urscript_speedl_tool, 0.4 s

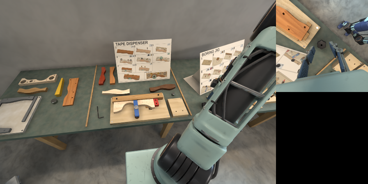R 451 611 412, 0 100 0, -49 0 -87, 62. Base. Camera 680, 0 78 62, 100 0 0

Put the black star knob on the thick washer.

speedl(in_tool([-0.006, -0.008, 0.066, 0.00, 0.00, 0.00]), a=5)
rq_move(152)
set_base([0.000, 0.000, 0.000])
